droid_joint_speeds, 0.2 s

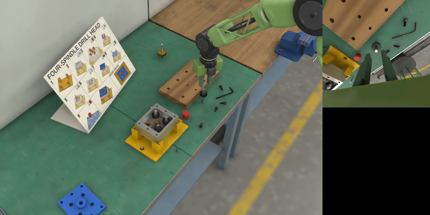R joints 15 37 101 0 43 22, 828 -210 112, 0 0 -100, -60 -80 0, 26. Torso joints 572. Base. Camera 445 811 1202, 33 -57 -75, -86 -50 0

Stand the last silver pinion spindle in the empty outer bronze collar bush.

[0.00, 0.04, 0.01, 0.00, -0.05, 0.00, 0.75, 0.000, 0.000, 0.000, 0.00]
